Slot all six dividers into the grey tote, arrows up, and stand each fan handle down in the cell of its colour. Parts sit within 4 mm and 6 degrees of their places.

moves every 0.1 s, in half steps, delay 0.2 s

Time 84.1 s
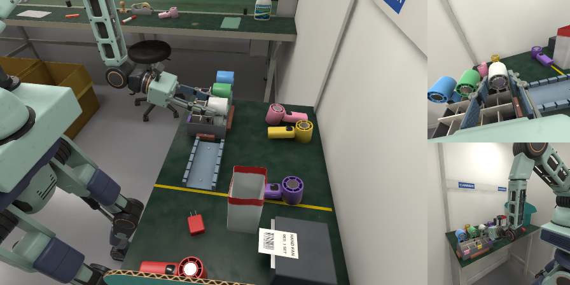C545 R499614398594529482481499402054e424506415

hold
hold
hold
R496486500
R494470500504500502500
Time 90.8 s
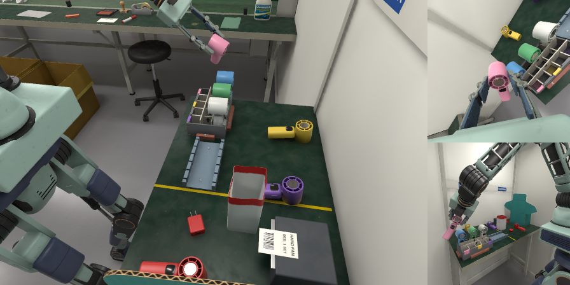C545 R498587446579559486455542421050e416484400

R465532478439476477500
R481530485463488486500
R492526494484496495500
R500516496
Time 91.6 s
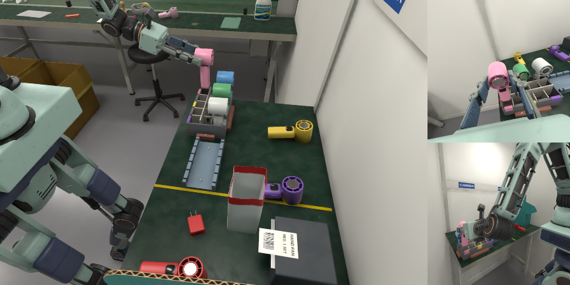C545 R489596441592535482481499402050e412494413

R496516502
R498522502
R498524502
R500524500500500502500
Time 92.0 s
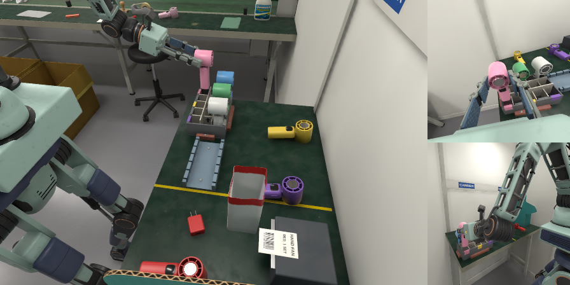C545 R488598442592535482481499402050e412496414

R500526500
R500534498
R500542500
R500544500
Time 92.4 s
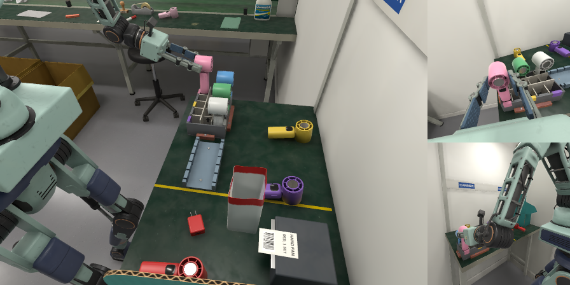C545 R488604442592535482481499402050e413501417

R500542500
R500532500
R500518500
R500508500
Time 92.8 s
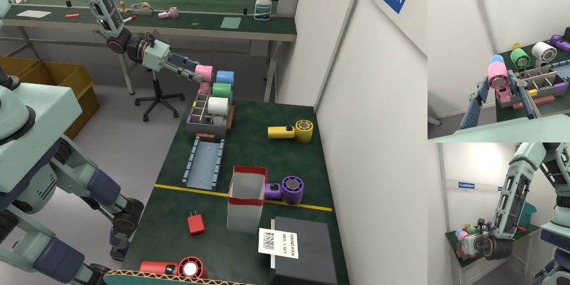C545 R488613441592535482481499402050e414507421

R500502500500500500512
hold
hold
hold
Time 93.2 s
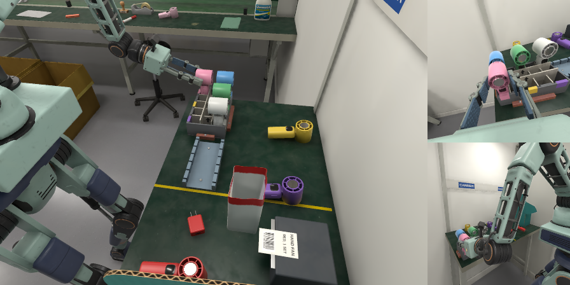C545 R488615441592535482481499402054e414508421

hold
hold
hold
hold
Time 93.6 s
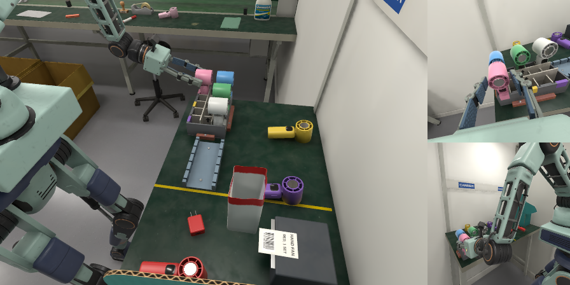C545 R488615441592535482481499402062e414508421

hold
hold
hold
hold
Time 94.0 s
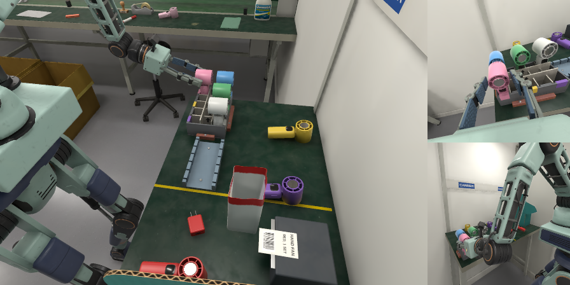C545 R488615441592535482481499402062e414508421

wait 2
R498488500
R496472500
R504452496500498504500
R519442489500498508500
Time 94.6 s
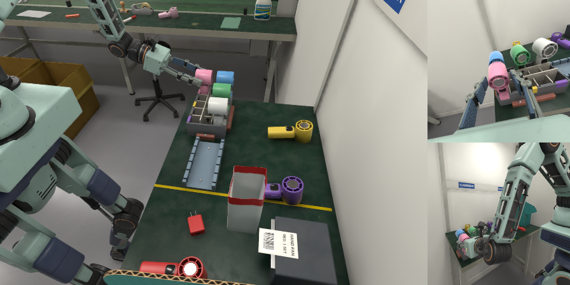C545 R488613441592535482481499402062e414506420

R545444474497496514500
R566454463495494520500
R580464456495494524500
R586472450497492526500
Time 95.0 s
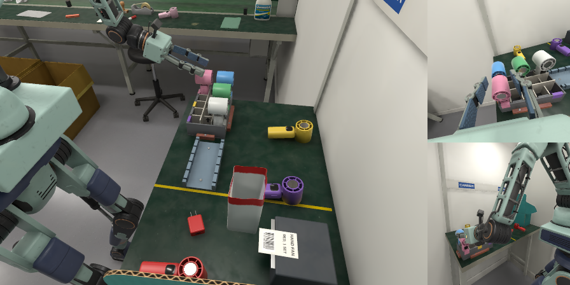C545 R494602438589542484484496401062e417492409

R587484446497490526500
R587494442497490528500
R587508442497490528500
R585518442499490528500
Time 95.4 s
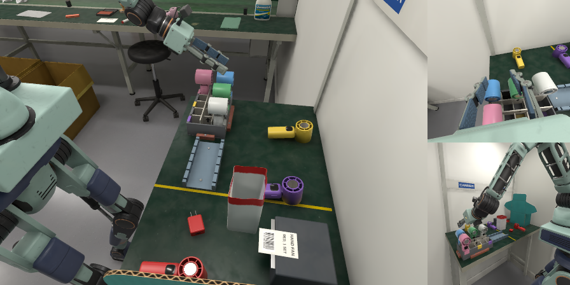C545 R510597428582556487490492401062e424485397

R581528442499490528500
R579534444499488526500
R577538444499488526500
R579542442499488526500
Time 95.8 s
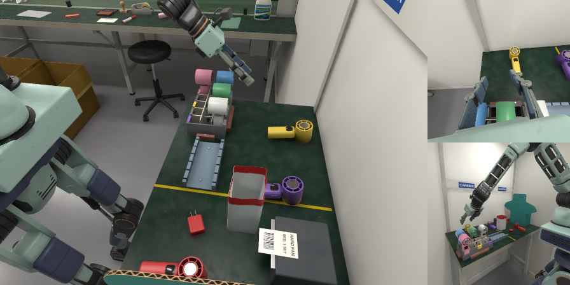C545 R528601416568572492499489401062e434484385

R579540444499488524500
R579536442499488524500
R581530444501486524500
R585528444501486524500
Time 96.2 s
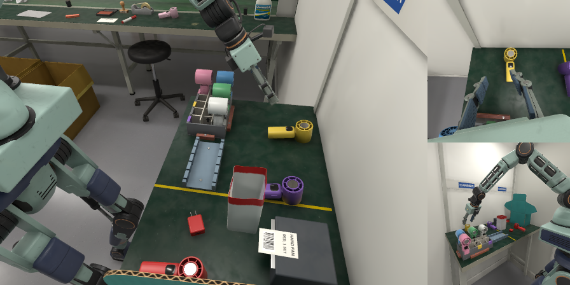C545 R547611402552585497510490401062e456495365

R574526451501488522500
R560522463501490516500
R539520478502494508500
R523522489
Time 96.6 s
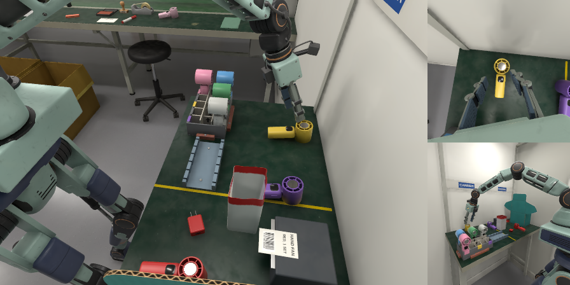C545 R563617391536593502520494402062e469515351

R508514500
hold
R500498500
hold
